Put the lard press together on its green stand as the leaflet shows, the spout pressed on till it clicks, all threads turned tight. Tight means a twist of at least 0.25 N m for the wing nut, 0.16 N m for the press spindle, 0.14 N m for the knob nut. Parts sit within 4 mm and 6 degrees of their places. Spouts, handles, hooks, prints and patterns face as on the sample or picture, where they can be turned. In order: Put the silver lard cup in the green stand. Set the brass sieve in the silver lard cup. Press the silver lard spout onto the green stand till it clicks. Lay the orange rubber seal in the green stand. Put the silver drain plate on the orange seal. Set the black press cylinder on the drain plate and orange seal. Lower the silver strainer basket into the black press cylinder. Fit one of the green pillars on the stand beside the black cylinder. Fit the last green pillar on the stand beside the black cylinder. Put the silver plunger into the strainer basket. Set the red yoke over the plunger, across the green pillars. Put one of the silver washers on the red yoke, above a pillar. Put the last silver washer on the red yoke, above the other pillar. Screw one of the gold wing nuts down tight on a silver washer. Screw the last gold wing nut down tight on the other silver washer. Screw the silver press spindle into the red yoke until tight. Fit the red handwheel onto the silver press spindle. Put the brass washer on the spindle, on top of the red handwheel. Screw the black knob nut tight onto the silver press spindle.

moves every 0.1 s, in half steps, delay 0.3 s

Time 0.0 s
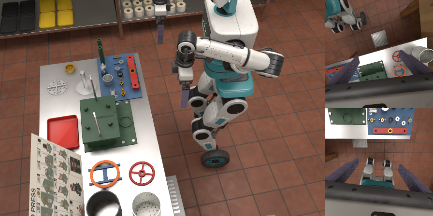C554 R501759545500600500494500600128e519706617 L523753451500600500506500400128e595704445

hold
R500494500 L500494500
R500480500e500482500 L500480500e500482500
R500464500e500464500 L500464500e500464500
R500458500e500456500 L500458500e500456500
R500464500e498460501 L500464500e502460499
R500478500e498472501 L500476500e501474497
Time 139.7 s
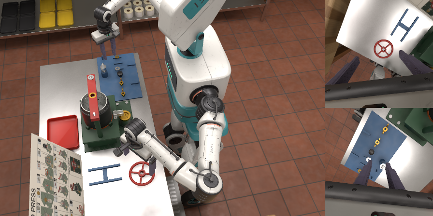C554 R437809555500600499415499447043e488744614 L481801397500600500423500564128e538743350

R507594525500510500500
R504574514500506500500
R502550504
R500526500501500502500
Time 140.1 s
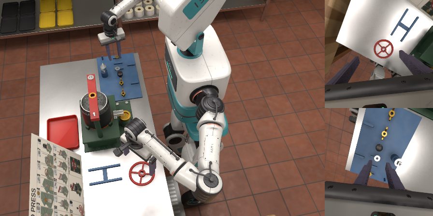C554 R440828566500600499408500462043e494749617 L481801397500600500423500564128e538743350

hold
hold
hold
R500510500
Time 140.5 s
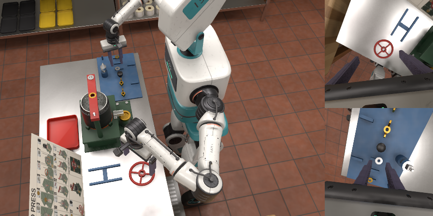C554 R441838567500600500407500463043e493750617 L481801397500600500423500564128e538743350

R499522498
R499534498
R500540500
R500534500
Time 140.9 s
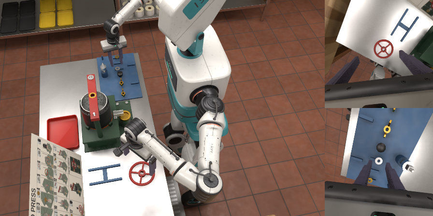C554 R441839567500600500407500463043e493750616 L481801397500600500423500564128e538743350

R500522500
R500510500
R500504500
hold
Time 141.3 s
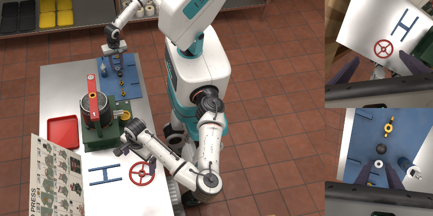C554 R441846567500600500407500463043e491751615 L481801397500600500423500564128e538743350

R500500500500500500476
hold
hold
hold
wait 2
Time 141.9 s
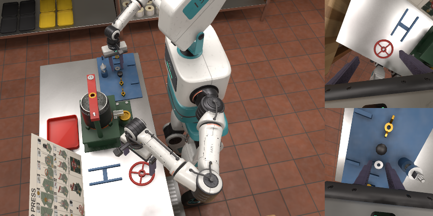C554 R441847567500600500407500463043e491751615 L481801397500600500423500564128e538743350

hold
hold
R500480500
R501458497
R503432486500502500500
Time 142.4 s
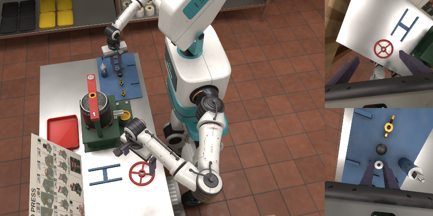C554 R441847567500600500407500463026e491751615 L481801397500600500423500564128e538743350

R504414474
R510412452e484480494 Le501500502
R515422435501502497500e464476483
R517438418501504497500e447476473
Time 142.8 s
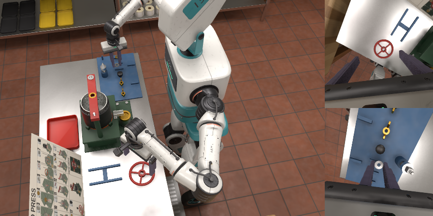C554 R441833564499600500407499464027e493749616 L481801397500600500423500564128e538743350

R519452409499504498500e438472464
R519456404500504500500e433474457
R519456404e433472451
R519458402497504499500e432470440
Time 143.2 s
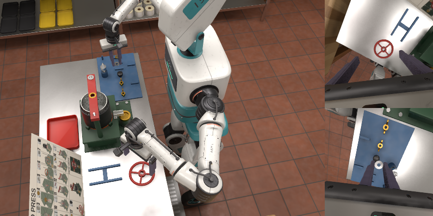C554 R445819547500600501406500466027e483744611 L481801397500600500423500564128e538743350

R515458404497504499500e436464434
R510458404497504499500
R508456403498504501500
R503456403498504501500
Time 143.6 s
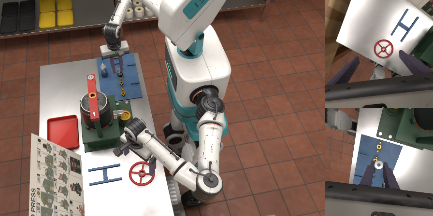C554 R448810526500600501405500469027e467737598 L481801397500600500423500564128e538743350

R497456403e457466412
R491456404499504498500e464464409
R486456403e473466407
R483456405498504501500
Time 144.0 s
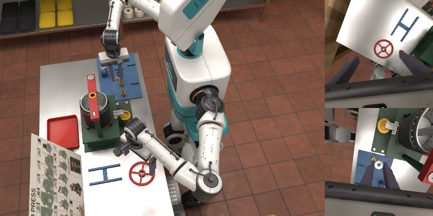C554 R449800505500600500404500472027e456729579 L481801397500600500423500564128e538743350

R479454407
R473454407498504501500
R470456406498504501500
R466458408498504501500e505480406
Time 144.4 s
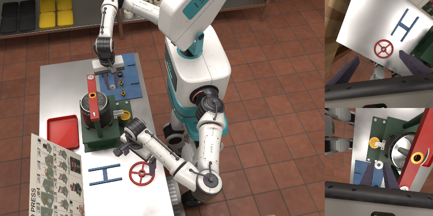C554 R445790484500600500403500474027e451723558 L481801397500600500423500564128e538743350

R465456410499504503500
R465456410499504503500
R466460412499504503500
R471476428
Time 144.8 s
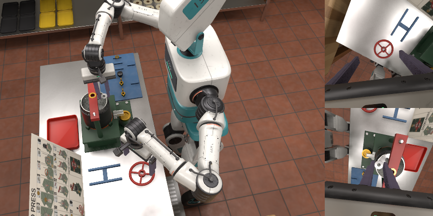C554 R438780463501600500403501477027e451719537 L481801397500600500423500564128e538743350

R477494447499502503500
R485518470
R493532488
R497524499
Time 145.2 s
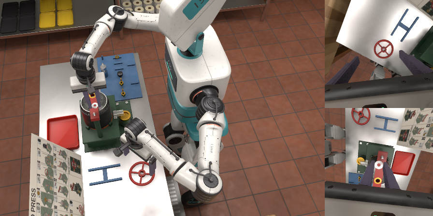C554 R433775447500600500402500479026e456720517 L481801397500600500423500564128e538743350

R498508501
hold
hold
R502510499e500500504
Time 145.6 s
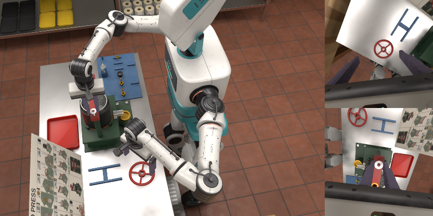C554 R432779446500600500402500480026e455722517 L481801397500600500423500564128e538743350

R502518499e498502505
R500520500e497504503
R500518500
R500518500
R500516500
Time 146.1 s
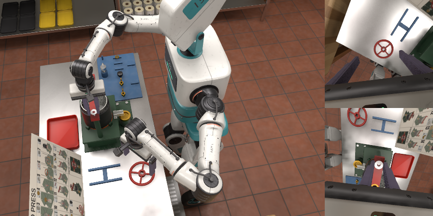C554 R432782446500600500402500480026e455722517 L481801397500600500423500564128e538743350

R500510500
hold
hold
R500502500499500498513
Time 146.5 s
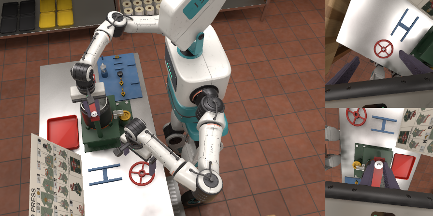C554 R432785446500600500402500480026e454724517 L481801397500600500423500564128e538743350

hold
hold
hold
hold
hold
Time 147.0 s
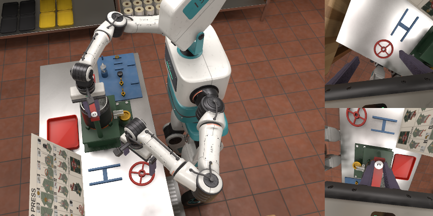C554 R432785446500600500402500480027e454724517 L481801397500600500423500564128e538743350

hold
hold
hold
R500480500
R502462504
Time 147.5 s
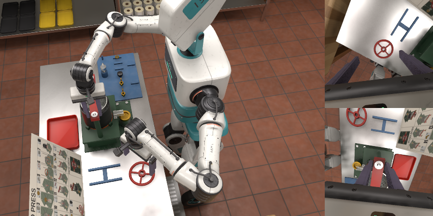C554 R432786446501600500402500480040e454724517 L481801397500600500423500564128e538743350

R512454517
R523460533
R537488554e489476564
R547520569
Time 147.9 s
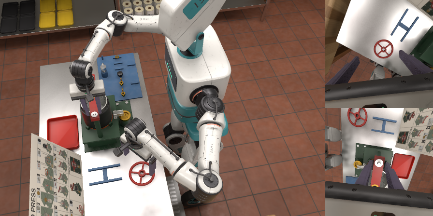C554 R433779447500600500402500480040e455721519 L481801397500600500423500564128e538743350

R553536577
R556542578
R552546580
R547548582502502499500e497510582
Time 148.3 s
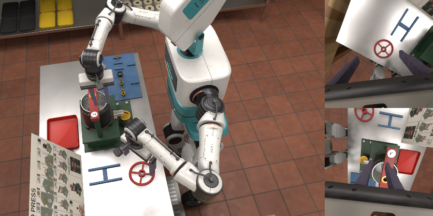C554 R442781461500600499402500480040e452718536 L481801397500600500423500564128e538743350

R539548585e501512578
R533548586e505518581
R523552588e508526584
R513552590e513530584
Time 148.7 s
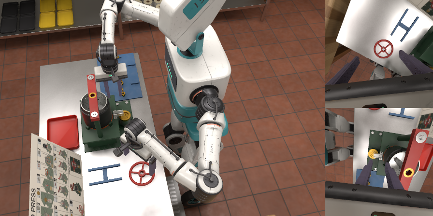C554 R453791479499600499402499480040e451721554 L481801397500600500423500564128e538743350

R502552591e519532588
R493552590e526532585
R487556586
R485564581
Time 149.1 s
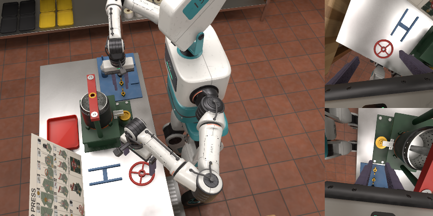C554 R456802498500600499402499481040e454727574 L481801397500600500423500564128e538743350

R487574569
R489584555
R491590539
R493590525
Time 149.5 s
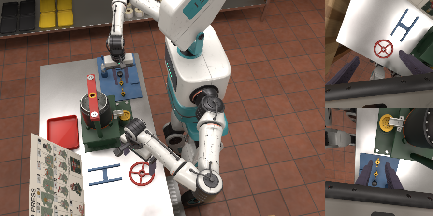C554 R453816516500600499402500480040e461737590 L481801397500600500423500564128e538743350

R497574512e496528495
R500550504e495514493 Le502496499
R500524500
hold
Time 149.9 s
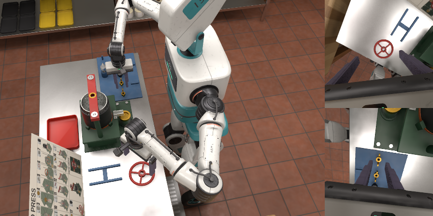C554 R452835522500600500402500480040e462745593 L481802397500600500423500564128e538743350

hold
hold
R500510500500498500500
R500524500
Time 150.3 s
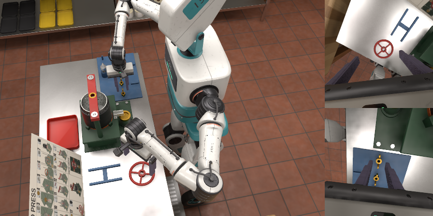C554 R452838522500600500402500480040e462746592 L481801397500600500423500564128e538743350

R500538500500498500500
R500542500
R500536500
R500524500
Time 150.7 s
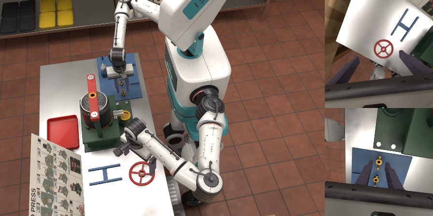C554 R452843522500600500402500479040e461748592 L481801397500600500423500564128e538743350

R500512500
hold
hold
R500500500500500500473
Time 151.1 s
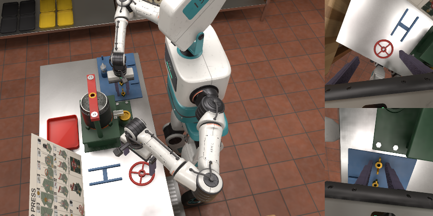C554 R452849522500600500402500479040e460751591 L481801397500600500423500564128e538743350

hold
hold
hold
hold
hold
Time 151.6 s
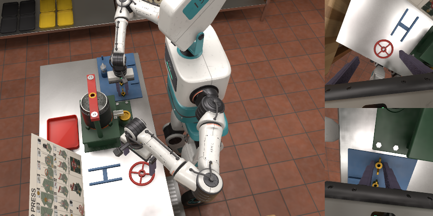C554 R452849522500600500402500479021e460751590 L481801397500600500423500564128e538743350

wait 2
R500480500
R500458500
R500430500
R499408498e510454509
R498398496
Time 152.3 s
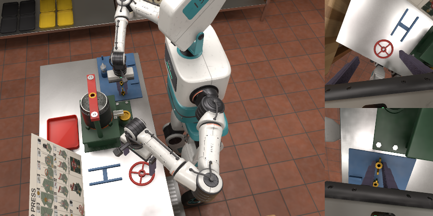C554 R452845522500600500402500479021e461749592 L481801397500600500423500564128e538743350

R495394493
R488396492
R481398486502498499500
R475400478e492452477
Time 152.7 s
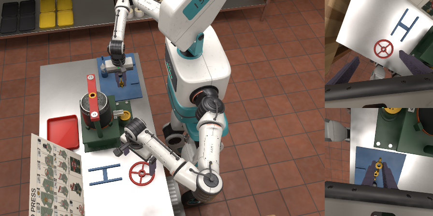C554 R451823521500600500402499479021e463740594 L481801397500600500423500564128e538743350

R466404473500498500500e490452472
R457412466500498500500
R450418461500498500500
R442424453500498500500
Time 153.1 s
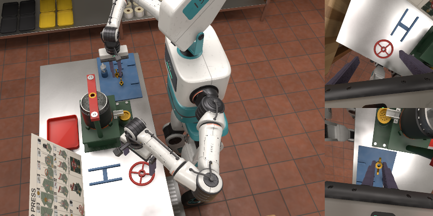C554 R446801517500600500403500478021e463730590 L481801397500600500423500564128e538742350

R439430450500496500500
R436434449e480468434
R436440449499496503500e484470433
R449458457e486480443
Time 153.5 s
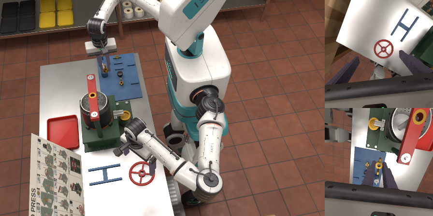C554 R434784508501600500403501476021e457723578 L481801397500600500423500564128e538742350

R460482467e490490456
R475510483
R489530494
R497524499
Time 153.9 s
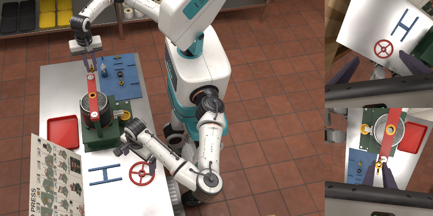C554 R423774498501600500404501474021e454718565 L481801397500600500423500564128e538742350

hold
hold
R500506500500496500500
R500514500
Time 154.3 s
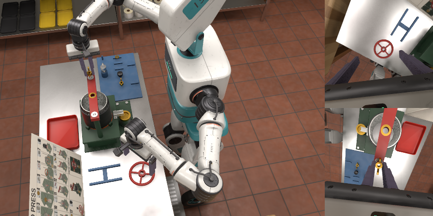C554 R421779497500600500403500474021e453720565 L481801397500600500423500564128e538743350

R500516500
R500514500
R500512500
R500510500
